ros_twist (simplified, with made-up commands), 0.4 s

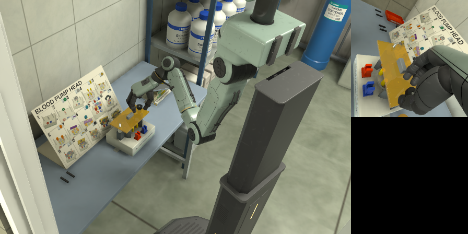R 515 31 162, 4 6 -100, 40 91 8, 34, tips 21 31 148, 31 85 151, 8 82 150, -13 48 80. Base. Camera -441 811 1257, 50 -54 -68, -67 -74 10

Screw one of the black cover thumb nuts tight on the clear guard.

twist: {linear: {x: 0.022, y: -0.017, z: -0.001}, angular: {x: -0.08, y: 0.00, z: -0.01}}
gripper: {position: 0.035}
thumb: {thumb_x: -0.002, thumb_y: 0.000, thumb_z: -0.001}
index: {index_x: -0.003, index_y: -0.009, index_z: -0.004}
middle: {middle_x: 0.000, middle_y: 0.000, middle_z: 0.000}
ring: {ring_x: 0.000, ring_y: 0.000, ring_z: 0.000}
cmd_vel: {linear: {x: 0.000, y: 0.000}, angular: {z: 0.000}}
